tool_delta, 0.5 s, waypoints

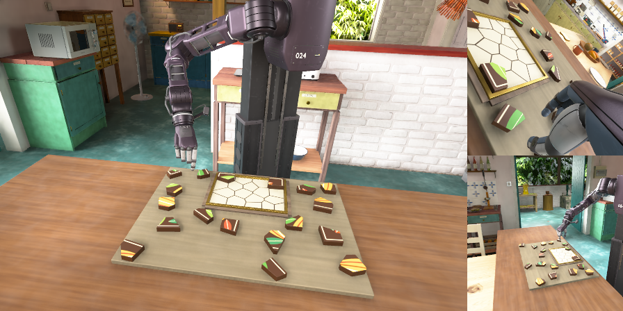R -111 435 741, 1 100 0, 27 0 -96, 20, tips 13 16 104, 13 62 105, 5 36 63, -9 34 55, -18 33 50. Base. Camera 497, 2 48 88, 100 -4 0

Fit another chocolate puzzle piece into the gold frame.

R444480520500499461501t500500500i500500500m500500500r500500499l501500499 B500500500
